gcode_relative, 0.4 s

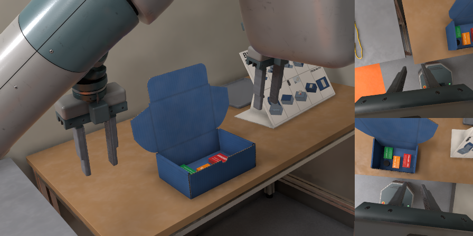R 398 -202 1007, 17 0 -98, 0 -100 0, 49. L 396 290 1013, 17 0 -99, 0 -100 0, 50. Base. Camera -325 531 1402, 79 -48 -38, -56 -82 -10

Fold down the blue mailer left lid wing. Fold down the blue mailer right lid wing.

M100 (base) 3.0 20.9 -1.8
